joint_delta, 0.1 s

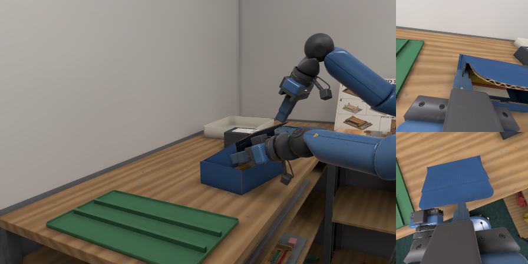R joints -36 5 123 -17 -104 29, 462 -14 217, 47 0 -88, -1 -100 0, 0. L joints -22 -14 100 -50 -27 54, 535 117 107, 94 0 -35, -1 -100 -1, 2. Torso joints 781. Base. Camera -20 882 394, 66 -72 -21, -74 -67 -3

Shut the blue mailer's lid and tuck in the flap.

R483591401540434531500 L500499499487504514498 B500500500
